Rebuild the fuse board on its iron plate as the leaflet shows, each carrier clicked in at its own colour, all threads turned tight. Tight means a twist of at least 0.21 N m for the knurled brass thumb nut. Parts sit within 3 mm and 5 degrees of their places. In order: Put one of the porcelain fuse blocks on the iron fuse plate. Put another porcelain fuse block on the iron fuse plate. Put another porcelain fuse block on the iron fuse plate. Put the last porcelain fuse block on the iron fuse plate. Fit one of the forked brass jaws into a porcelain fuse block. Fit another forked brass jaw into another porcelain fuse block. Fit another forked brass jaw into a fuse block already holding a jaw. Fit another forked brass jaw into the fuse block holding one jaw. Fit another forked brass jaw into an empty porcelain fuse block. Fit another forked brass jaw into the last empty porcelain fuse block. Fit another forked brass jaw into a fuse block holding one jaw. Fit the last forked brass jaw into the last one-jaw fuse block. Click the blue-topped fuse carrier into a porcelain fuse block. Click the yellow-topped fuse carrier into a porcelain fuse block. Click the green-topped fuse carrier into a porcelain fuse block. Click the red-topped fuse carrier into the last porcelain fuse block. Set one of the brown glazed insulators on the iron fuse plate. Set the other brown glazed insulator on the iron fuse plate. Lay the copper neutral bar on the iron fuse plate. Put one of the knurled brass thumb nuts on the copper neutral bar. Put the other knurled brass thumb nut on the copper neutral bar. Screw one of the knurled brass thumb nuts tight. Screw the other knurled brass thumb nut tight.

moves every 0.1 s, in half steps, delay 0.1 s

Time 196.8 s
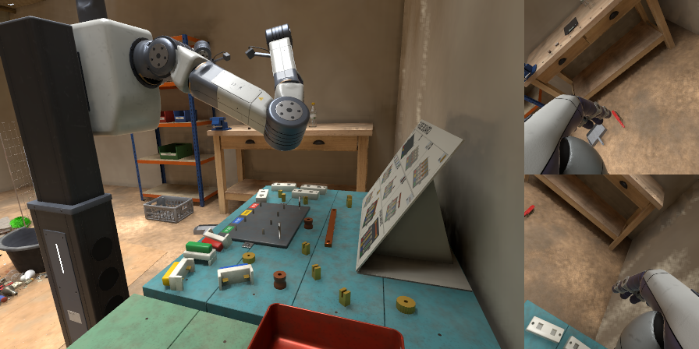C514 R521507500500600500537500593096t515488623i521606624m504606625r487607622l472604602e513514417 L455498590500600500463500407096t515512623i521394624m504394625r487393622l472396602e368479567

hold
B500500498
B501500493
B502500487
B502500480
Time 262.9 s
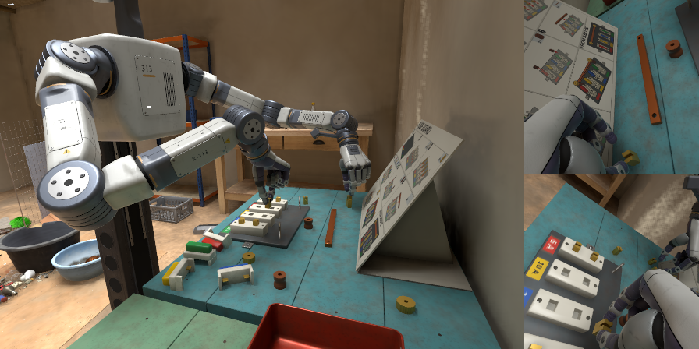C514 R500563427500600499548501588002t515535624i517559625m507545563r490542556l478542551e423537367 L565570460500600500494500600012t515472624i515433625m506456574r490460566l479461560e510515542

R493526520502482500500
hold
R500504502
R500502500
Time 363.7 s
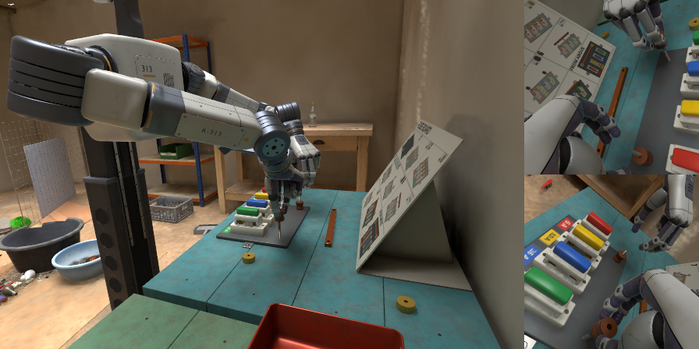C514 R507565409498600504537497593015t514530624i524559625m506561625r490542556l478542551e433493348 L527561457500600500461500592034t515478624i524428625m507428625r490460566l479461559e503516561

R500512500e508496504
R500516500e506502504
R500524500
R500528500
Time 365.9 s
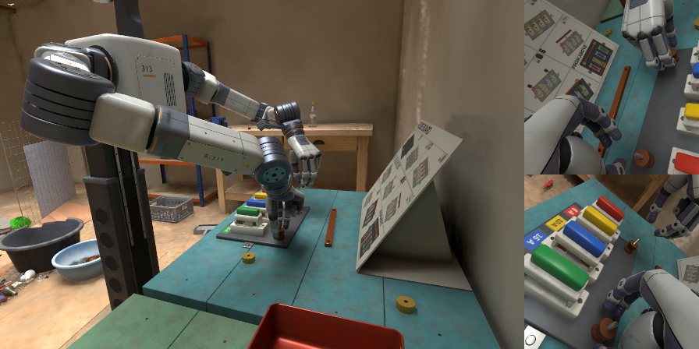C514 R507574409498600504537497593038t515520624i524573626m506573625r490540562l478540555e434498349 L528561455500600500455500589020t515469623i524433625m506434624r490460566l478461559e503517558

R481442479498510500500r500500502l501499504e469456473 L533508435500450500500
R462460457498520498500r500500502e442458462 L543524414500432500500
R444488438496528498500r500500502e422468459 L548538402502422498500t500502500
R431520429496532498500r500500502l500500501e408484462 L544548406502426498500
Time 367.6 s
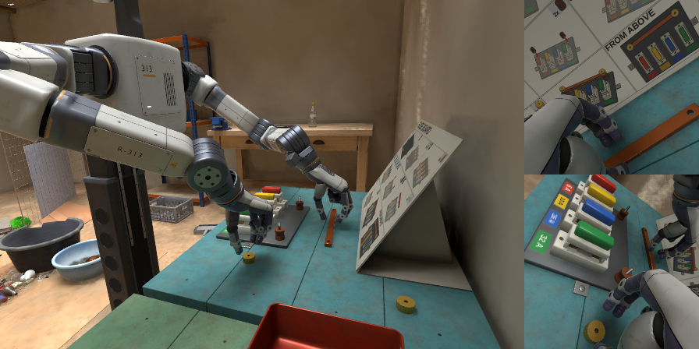C514 R489574389500600500564500577038t515520624i523573626m506573625r490540566l479539559e409490338 L543579426500600500405500531026t515474624i524433625m506433625r490460566l478461560e501532516

L500522502
hold
L500502500
hold
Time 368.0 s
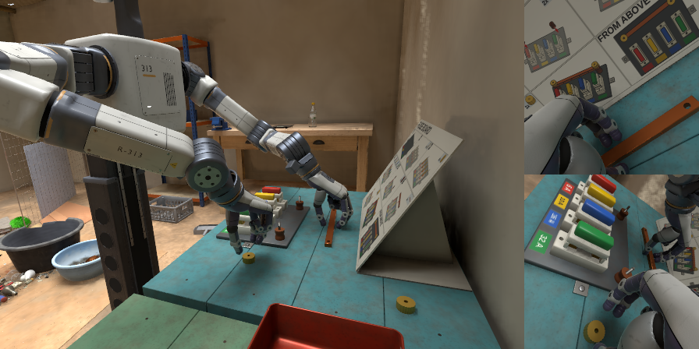C514 R489574389500600500564500577038t515520624i523573626m506573625r490540566l479539559e409490338 L543581426500600500405500531026t515474624i524433625m506433625r490460566l478461560e501533516

hold
L500500500500498500500t500495500i500505500m500505500
hold
Lt500495500i500505500m500505500
Lt500496500i500506500m500505500
Lt500496500i500505500m500505500
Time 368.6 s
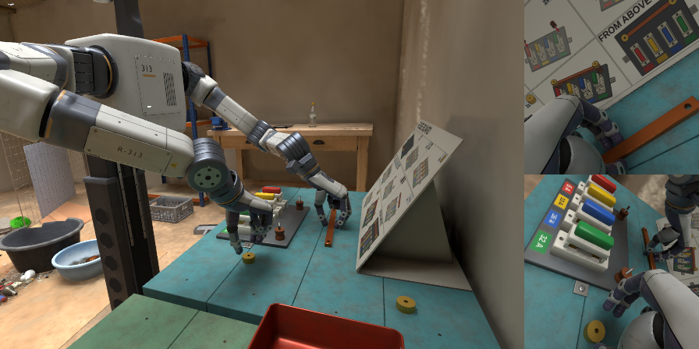C514 R489574389500600500564500577038t515520624i523573626m506573625r490540566l479539559e409490338 L543581426500600500405500530014t515468625i524439626m506439626r490460566l478461560e500533515

Lt500496500i500501500m500501500
Lt500495499i499503499m500502499
L498500500t501487496i499507498m499506497r500500498l501500498
L500488500t502480492i498511496m499510495r500500497
L496470500500502500500t502480492i498512495m499511495r500500497l501499497
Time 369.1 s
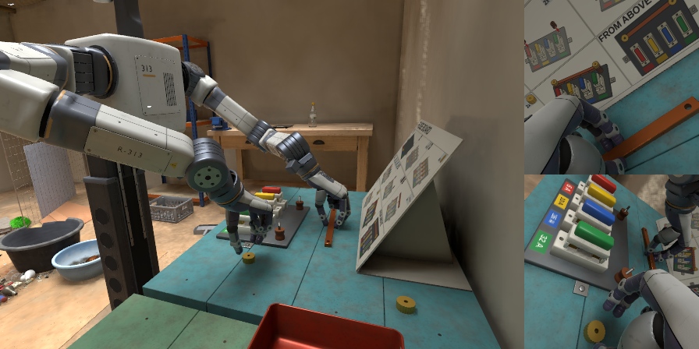C514 R489574389500600500564500577038t515520624i523573626m506573625r490540566l479539559e409490338 L543581426499600500405499530011t515466624i524440626m506440625r490460564l479461558e501533516

L482440503t502479492i498513495m500512495r500500497e516482511
L458422510500504500500r500500497l501500498
L427430515500506500500r500500497l500500498
L403448520500508500500i498512496r500500497l500500498
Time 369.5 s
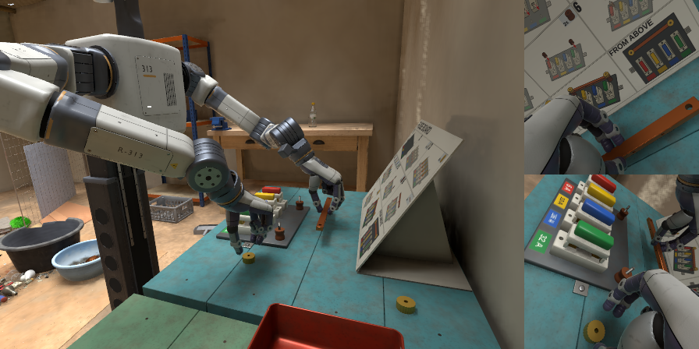C514 R489574389500600500564500577038t515520624i523573626m506573625r490540566l479539559e409490338 L535568428500600500405500532011t515466624i524441625m507441625r490460561l479460555e503531519

L401474520502506500500
L415490517502506502500r500499497l500499498e489514516
L444504512e492510512
L468510507500502502500e494506508
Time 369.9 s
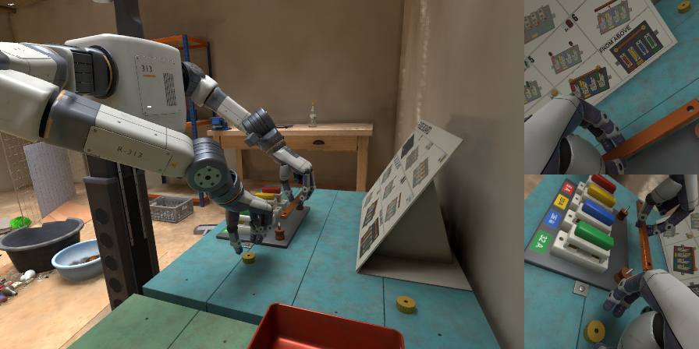C514 R489574389500600500564500577038t515520624i523573626m506573625r490540566l479539559e409490338 L518565432500600500407500536010t515467624i524441626m507441626r490459558l478459553e501534522

Lr500499499l500499498
L496500500
hold
Lt503478492r499499499
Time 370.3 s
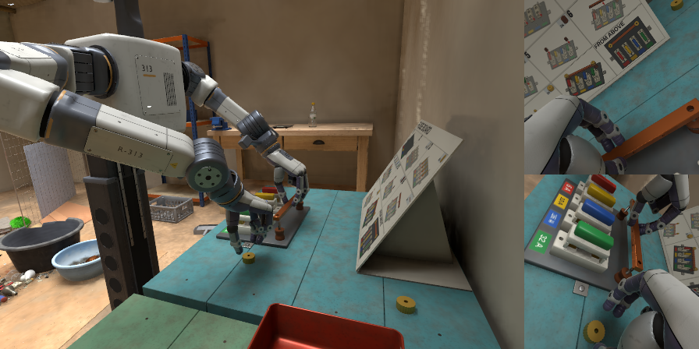C514 R489574389500600500564500577038t515520624i523573626m506573625r490540566l479539559e409490338 L517567432500600500407499536010t515467624i524441626m507441626r490458557l478458551e500534523

hold
R500504500 L500500500500498498500
R500510500 L500502500502494494500
R500520500500502500500 L500504500502494494500
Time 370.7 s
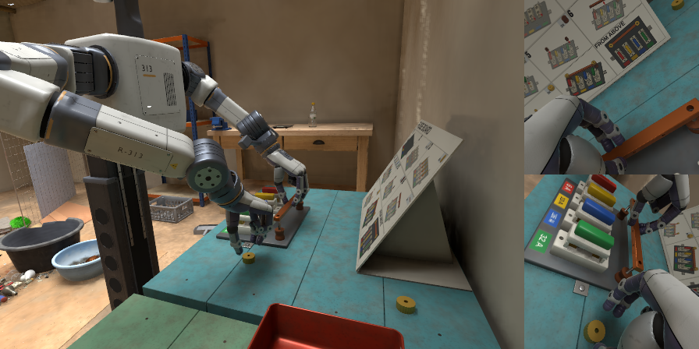C514 R489575389500600500564500577038t515520624i523573626m506573625r490540566l479539559e409490338 L517567432501600501406501535011t515467624i524441626m507441626r490458556l478458551e500535522

R500530500498504500500 L500506500
R498532500 L500510500
R500524502500502500500 L500514502
R500514500500502500500 L498516500
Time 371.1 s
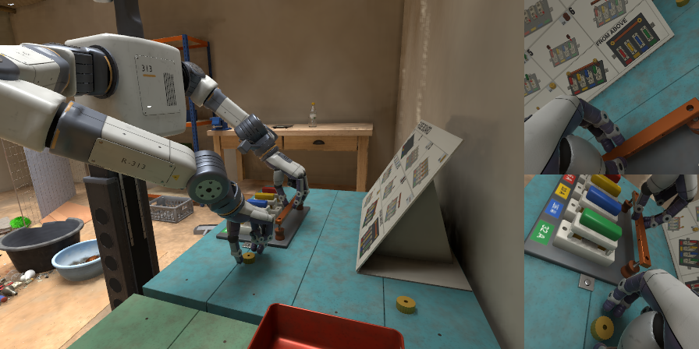C514 R489581389500600500565500576038t515520624i523573626m506573625r490540566l479539559e411493339 L517570432502600501406502534011t516467624i524441626m507441626r489458556l478458551e499535522

R500506500 L500518500
L500516500
L500510502
L500506500
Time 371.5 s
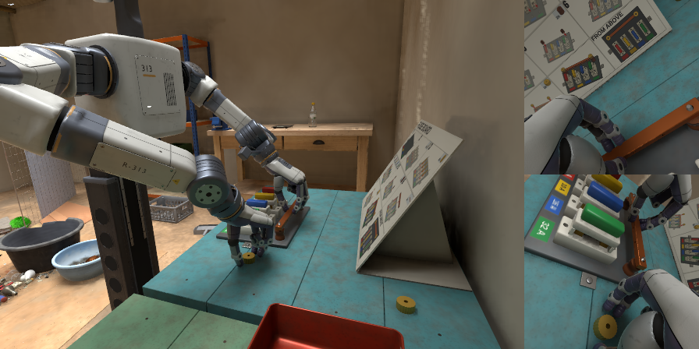C514 R489581389500600500566500575038t515520624i523573626m506573625r490540566l479539559e411493339 L517573432503600501406502534011t516467624i524441626m507441626r489458556l478458551e498537523

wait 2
Ri501500499 L498498500
hold
Rt500504500i500495500m500495500 L500500500t502483494i498509497m499508496r500499500
Ri500496500 L500500500500498500500t501494499i499503499m499503499r500499500
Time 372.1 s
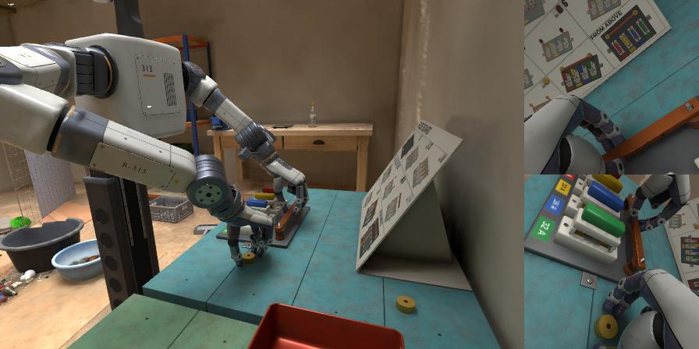C514 R489582389500600500566500575036t515521624i524572625m506572625r490540566l479539559e411493339 L517573432503600501406502534011t515467624i524441626m507441626r490458556l478458551e498537523

R500500500500498500500t500504500i500496500 Lt500501500i500499500m500499500r500501500
Rt500504500i500495500m500495500 Lt500503500i500497500m500497500r500501500
R500500500500500500500 Lt500505500i500495500m501495500
Rt500504500i500496500m500495500 Lt500507499i500491499m500492499r500501504l500501504
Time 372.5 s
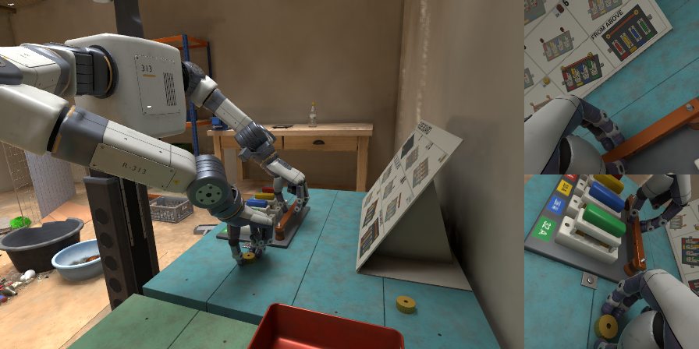C514 R489582389500600500565500576025t515526624i524566625m506566625r490540566l479539559e411493339 L517573432503600501406502533020t515471625i524437626m507436626r490458556l478458551e498537523

Rt500504500i500495500m500495500 L500498500t500504500i500494500m499495500l500501503
Rt500499500i500498500m501500500 L500486500r500501507l501502506
R500498500t500506499m500498499 L500468502500504500500i499500500l501501503
R500486500t501513496i499496498m500495497r500500497l501500498 L501446516500516500500r500500504l500500503
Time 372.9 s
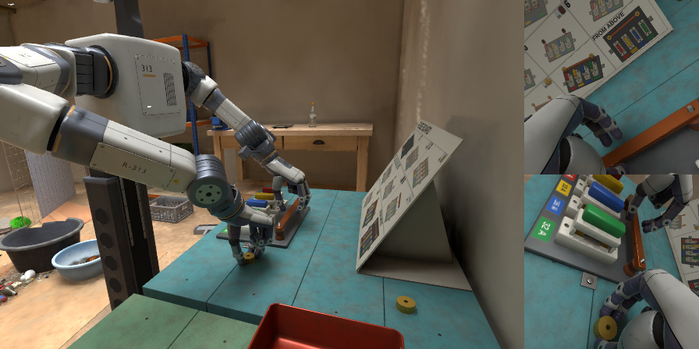C514 R489581389500600500565500576023t515526624i524564626m507564625r490540565l479539559e411493339 L517569432502600501406502535027t515474624i524432625m506432626r490460564l478460557e498536522

R502468504500502500500t502518495i498493498m499492497 L503434538500532500500r500500502l500500502
R513440520500504500500r500500497l501500497e504468496 L503444566500558500500r500500502e530448609
R524422541500508500500i499491498m499491497r500500497l501500497e518460499 L504466590500582502500
R539428571500514500500i499490497m500492497e546460508 L504486606500594504500l501500501
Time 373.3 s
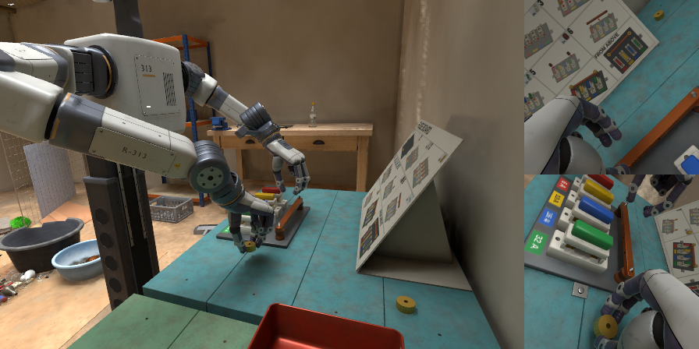C514 R491571392500600500568500574021t516528624i524565626m506563625r491540562l479539556e412488338 L517559444503600501425502566027t515474625i523433625m506432626r490460566l478461558e504526542

R552448594500518500500t500516496r500500497l500500498 L504496608500596504500
R556472600500518500500r500500497l500500498 L504500598500590502500e483412627
R556490596500518500500 L504500590500584502500
R554498594502520500500i499492497r499501498l500501498 L505500584500578502500
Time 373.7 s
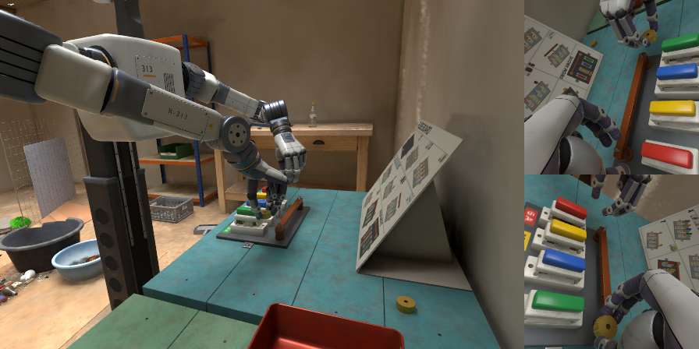C514 R502564412500600499576500565020t515528624i524564625m506563625r491540559l479539554e428485344 L517559464502600501480500598027t515474625i523433625m506432626r490460566l479460559e501510569

R554500598502522500500 L505500582500576504500
R558498606500522500500 L505504580500572504500
R563500614500522500500i498492498r500501499l500501499e593532576 L504508562498558502500
R565500618500522500500e591528586 L504514542500540502500
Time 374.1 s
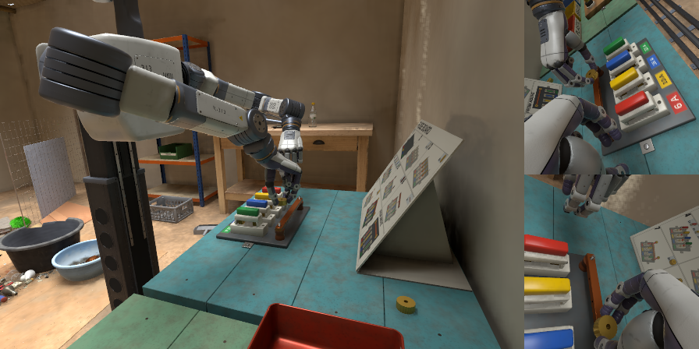C514 R514564433499600500585501553020t515528624i524564625m506563625r490541557l479540552e446491357 L518559479501600500528500596027t515474625i523433625m506432626r490460566l479460559e497503577

R562502610500522498500e582530591 L501512522500520502500
R552506594500520498500t501516495r500502499l500501499e565530585
R535510565500514498500e543526564
R522514541500508500500e524518541
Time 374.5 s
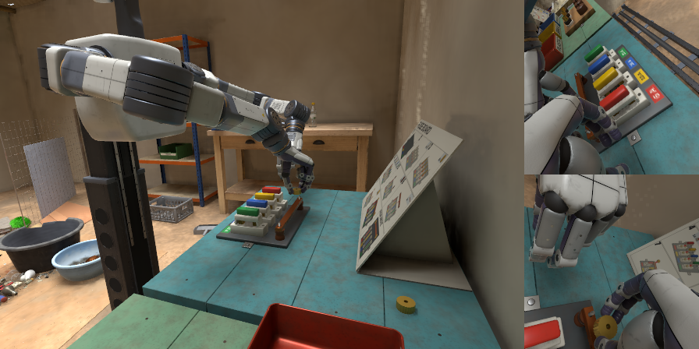C514 R525565454500600500591500541020t515528624i524564625m506563625r490543556l478542551e460497373 L518561482500600499537500593027t515474625i523433625m506432626r490460566l479460559e497504577

R511512516e511510520
hold
hold
R500498500
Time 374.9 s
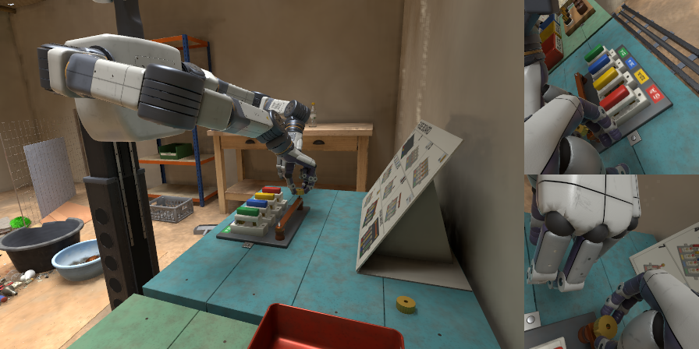C514 R526567455500600500592501540020t515528624i524564625m506563625r490543556l478542551e461498376 L518561482500600500536500593027t515474625i523433625m506432626r490460566l479460559e497504577

hold
R500502500502500500500
R500504500
R500508498502500500500
R500512500502500500500
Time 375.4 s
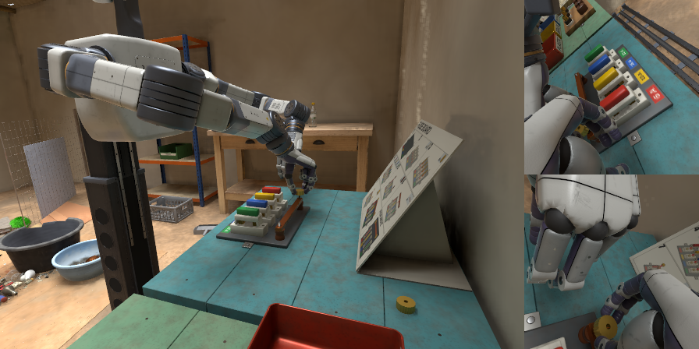C514 R526567455500600501592500540020t515528624i524564625m506563625r490543556l478542551e461499376 L518561482500600500536500593027t515474625i523433625m506432626r490460566l479460559e497504577

R500514500
R500510500
R500506500
hold
